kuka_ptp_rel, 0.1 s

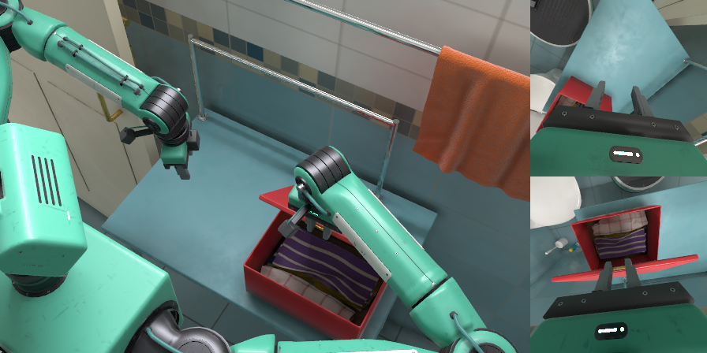R joints 91 60 -79 130 -86 97 -112, 449 -251 326, 8 0 -100, -2 100 0, 24. L joints 108 33 -106 124 91 -77 30, 466 90 280, 14 1 -99, 86 50 12, 50. Torso joints 685. Base. Camera -87 -480 1328, 48 31 -82, 53 -85 -1

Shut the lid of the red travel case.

R: PTP_REL {A1 -0.72, A2 0.63, A3 -0.26, A4 1.27, A5 -0.91, A6 -0.66, A7 0.57}
R: GRIP(15.8)
